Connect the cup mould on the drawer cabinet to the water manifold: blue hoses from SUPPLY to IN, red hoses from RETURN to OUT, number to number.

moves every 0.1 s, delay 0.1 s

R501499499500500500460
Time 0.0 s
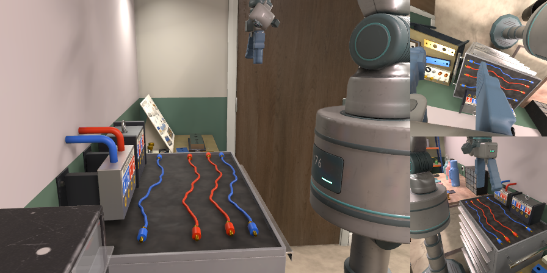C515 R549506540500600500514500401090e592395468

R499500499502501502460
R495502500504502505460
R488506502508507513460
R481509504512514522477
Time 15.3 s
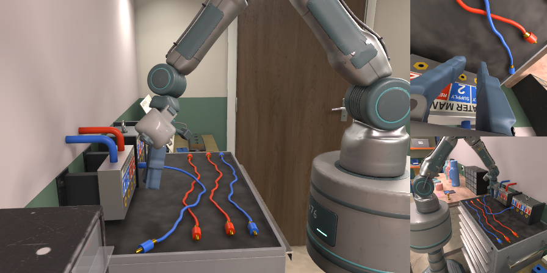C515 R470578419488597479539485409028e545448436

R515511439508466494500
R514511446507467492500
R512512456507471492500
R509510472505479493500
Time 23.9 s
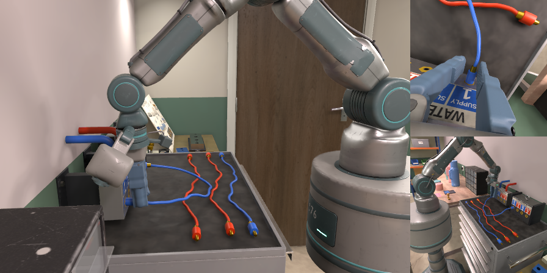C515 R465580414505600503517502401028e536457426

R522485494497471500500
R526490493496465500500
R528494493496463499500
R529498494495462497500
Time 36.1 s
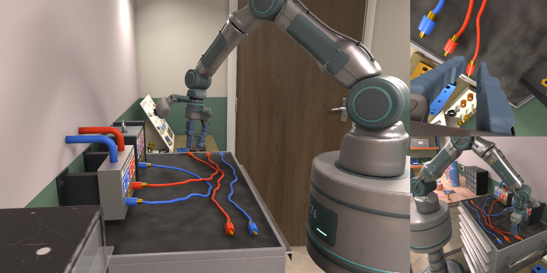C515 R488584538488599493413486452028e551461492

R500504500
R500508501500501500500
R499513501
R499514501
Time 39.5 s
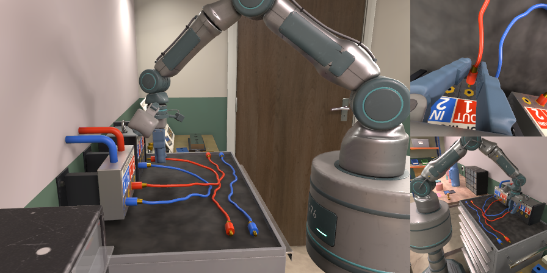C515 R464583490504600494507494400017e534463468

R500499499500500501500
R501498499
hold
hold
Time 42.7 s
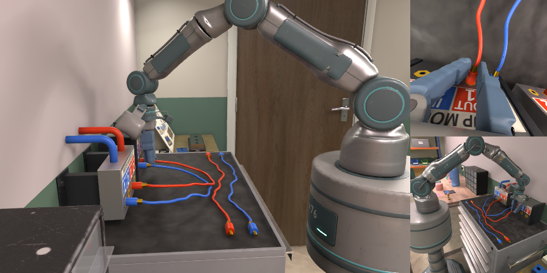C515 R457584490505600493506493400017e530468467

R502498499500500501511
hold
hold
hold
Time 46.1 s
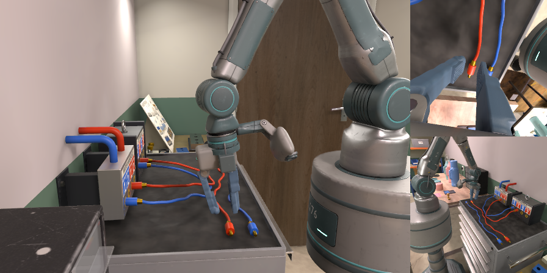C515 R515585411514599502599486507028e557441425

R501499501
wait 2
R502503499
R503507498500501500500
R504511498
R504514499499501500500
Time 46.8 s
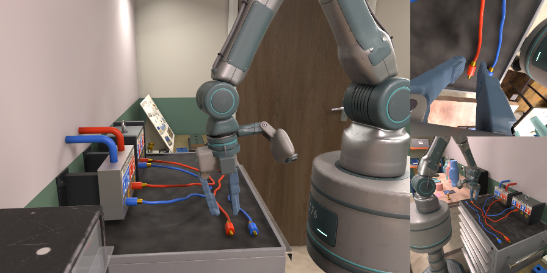C515 R516587410514599502599486506028e555443424

R504515500
R503513501
R502510501
R501507500
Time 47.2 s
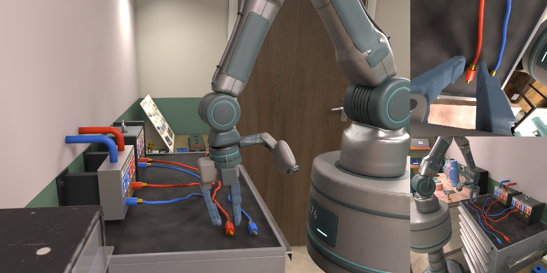C515 R517593410514599501599486506028e551445423

R500504500
hold
hold
R501499501
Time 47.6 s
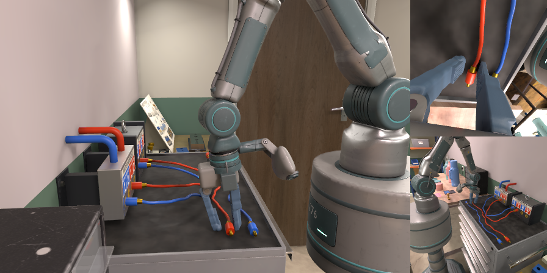C515 R517595410514599501599486506028e550446422

hold
hold
R501499500500500500485
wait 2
R501499501
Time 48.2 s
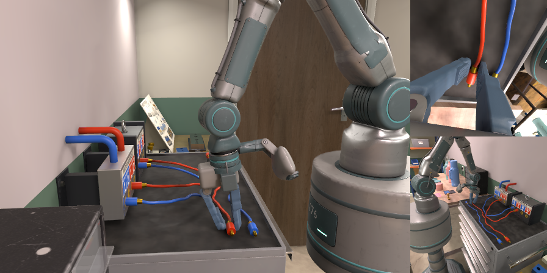C515 R517595410514599501599486506017e550446422

R501499501500500500493
R501499501500500500493
R501496501
R500492501
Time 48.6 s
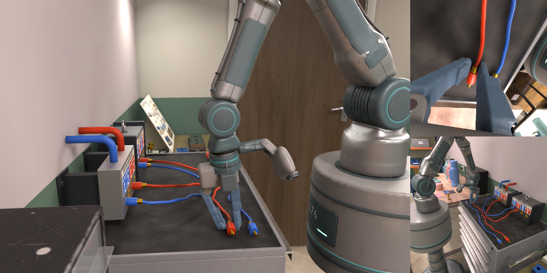C515 R517595410514599501599486506017e550446422

R497486504500503499500
R491479509500508498500
R483475517500516497500
R475475524499525495500
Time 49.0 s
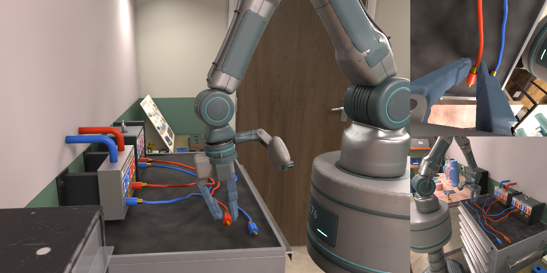C515 R513587414516599499598484494017e552444427

R470479529498532494500
R466484531497536494500
R464488531496538494500
R464491531495538494500
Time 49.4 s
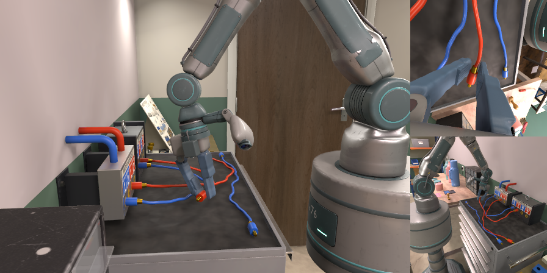C515 R499580426522596485582473450017e547446438

R463494531494538495500
R462496530494538497500
R461498530494538498500
R460500529494537499500
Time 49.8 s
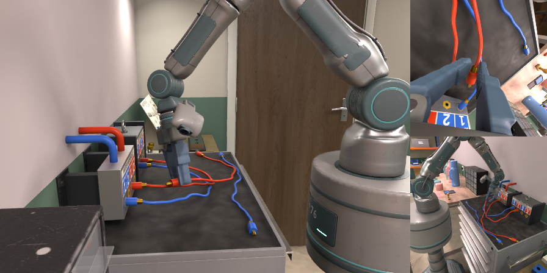C515 R483579439514593466542463417017e541452451

R462503526494532499500
R467507521495524500500
R475508514497515501500
R485507506
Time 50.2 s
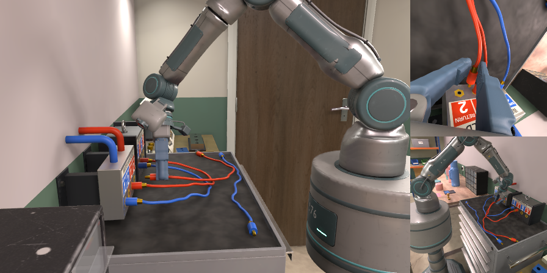C515 R469581449501590456510456411017e536458459

R493504501501502501500
hold
hold
hold
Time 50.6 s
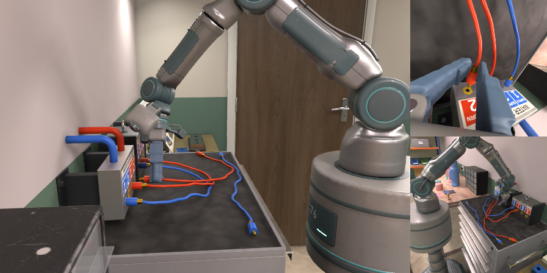C515 R467583449500590456509456410017e535460460

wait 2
R502499497
hold
R502498498
hold
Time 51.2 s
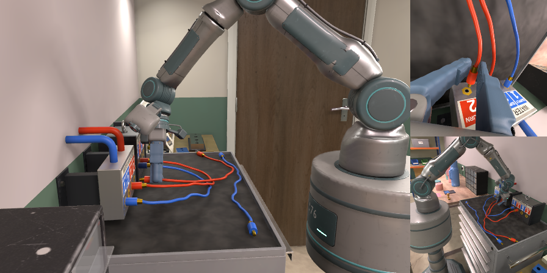C515 R467583449500590456509457410017e535459459

hold
R499499500500500501500
R497500500
R495500500499500501500
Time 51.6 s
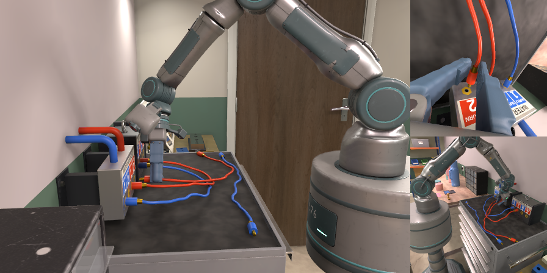C515 R467583449499590456509457410017e535460460

R494500499
R492499499500500501500
R491499498
R491498498
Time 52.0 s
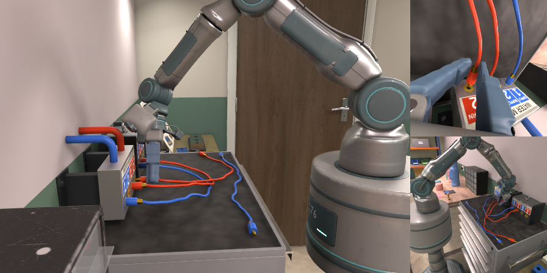C515 R463583449499590456510456411017e533462460

R490498498
R487497498
R487497498
R486497498
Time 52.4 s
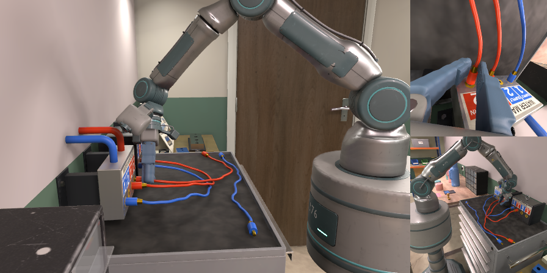C515 R461583449500590456509456411017e531464460

R485498498
hold
hold
hold
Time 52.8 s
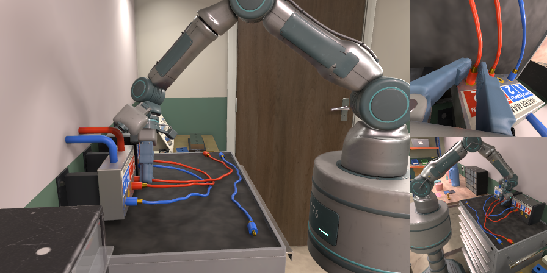C515 R460583448501590456509456411017e530465459

hold
R493499499
R497499499
R500499499
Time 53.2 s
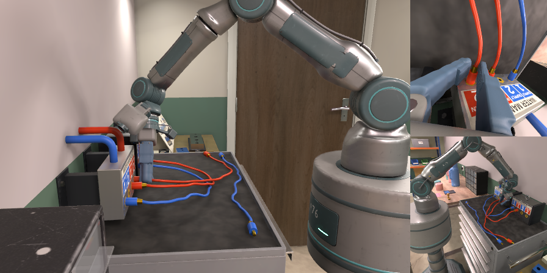C515 R460583448500590456509456411017e531464459

R502499499
hold
R502499499
hold
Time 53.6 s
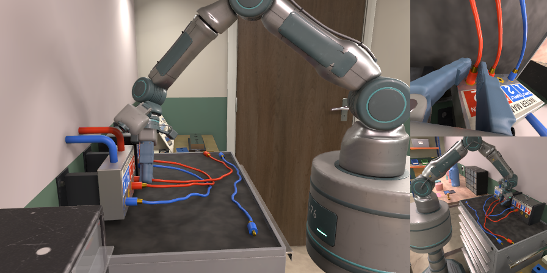C515 R460583448499590456509456411017e532463459

hold
R502499499500500501511
hold
hold
hold
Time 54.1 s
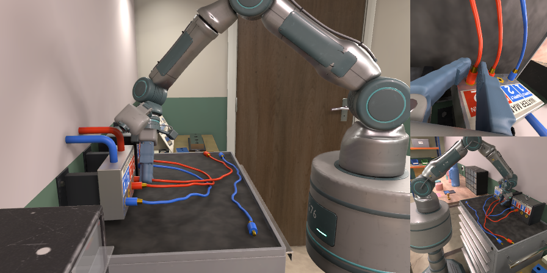C515 R460583448498590456510456411028e532463459

R502499500
hold
R503497501
R505494503
R510489511501501502500
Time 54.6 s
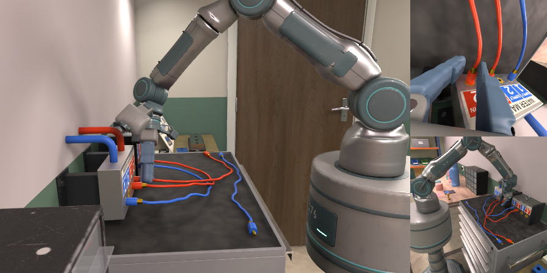C515 R461582449498590456510456411028e533462460

R516485522502504506500
R522484537503509510500
R527484553505516514500
R527488557506521514500
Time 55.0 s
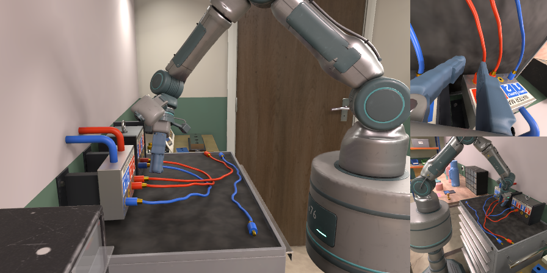C515 R469577462481590460504460408028e545452464

R527493558507526511500
R527497559506528507500
R529499561505529501500
R530501562503529497500
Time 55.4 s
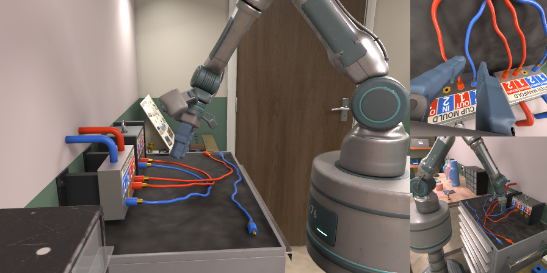C515 R482575490460590481468467411028e558444470

R529502562502529495500
R529504561501528492500
R529505561500528489500
R528507561499528487500
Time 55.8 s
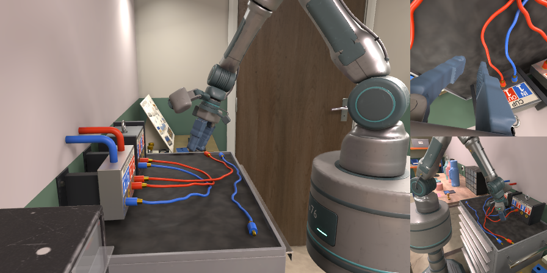C515 R493577512464593494437471428028e563444477

R527509560497526487500
R524510554496521487500
R520511546496515487500
R513510533496510489500
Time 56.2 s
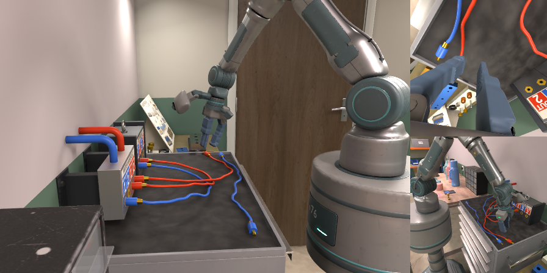C515 R503582536482598496413482453028e562450488

R506509518496505492500
R502506507498501495500
R501502501
hold
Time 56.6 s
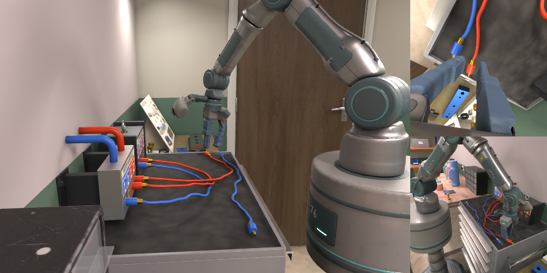C515 R504584539488599494411486456028e559455493

hold
hold
R499503503
R497508506500501500500
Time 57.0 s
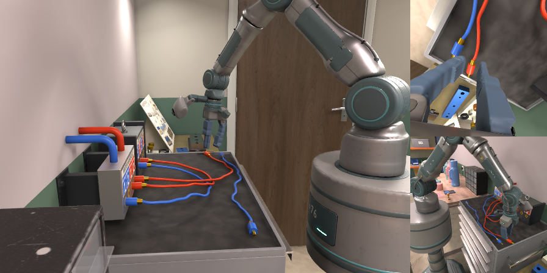C515 R504585539488599494411486456028e559455493

R496512506
R497514504
R498514501
R499512499
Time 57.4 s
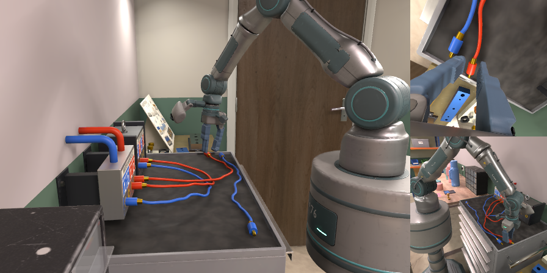C515 R502592542488599494411486457028e556460496

R500509498
R501507499
R502504500
R502502500
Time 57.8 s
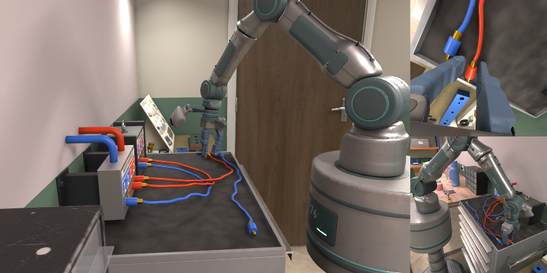C515 R502595542488599494411486457028e555462497

hold
hold
hold
R501498499500500500485
hold
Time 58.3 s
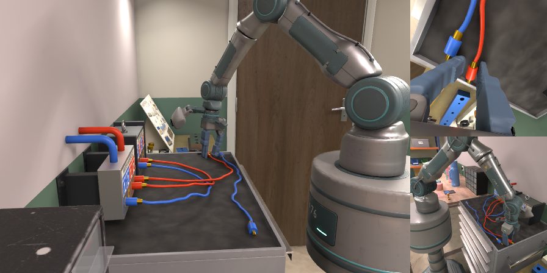C515 R502595542488599494411486457028e555462497

hold
hold
R502499499500500501493
hold
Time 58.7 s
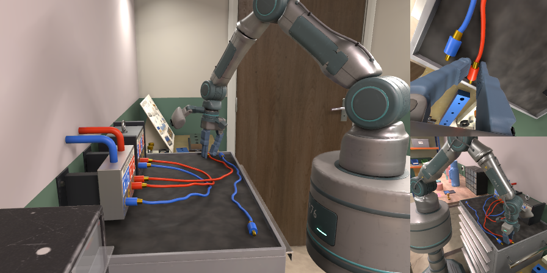C515 R502595542487599494411486457017e555462497

R501495499500500500493
R500490498500500500504
R494481494501495500500
R486473487502487500500
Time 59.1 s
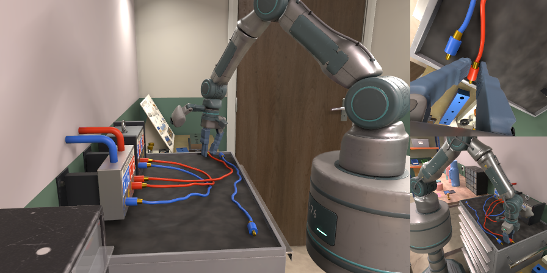C515 R500590540487599494413486452017e555460496

R475470479503477499500
R467474472503468499500
R461482469503463499500
R459488468504462500500
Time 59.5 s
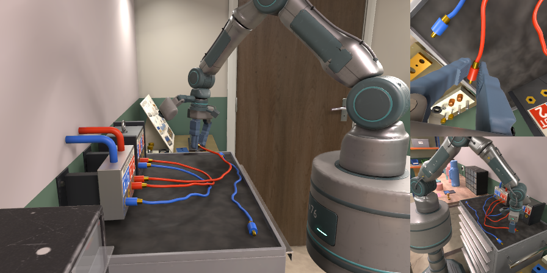C515 R488581531491599494438490422017e551457488

R458493468504462501500
R457497468503462502500
R458502470503465502500
R460506473503470503500
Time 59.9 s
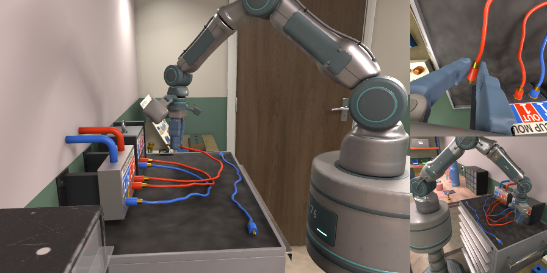C515 R470581519493600496487495401017e541462481

R468508479502478503500
R480509488501488502500
R490506495
hold
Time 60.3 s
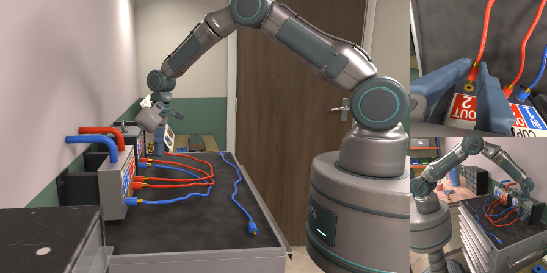C515 R459585513492600496508497400017e535467479

hold
R502498499500500500500
hold
hold
R499498499
